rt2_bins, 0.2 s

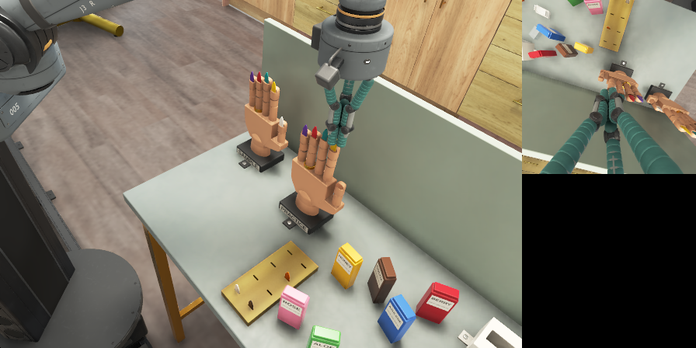R 717 9 247, 4 -4 -100, -96 -29 -3, 3. Base. Camera 625 -529 682, -5 70 -71, 99 11 4

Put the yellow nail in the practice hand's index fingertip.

0 128 128 124 128 128 128 255 128 128 128
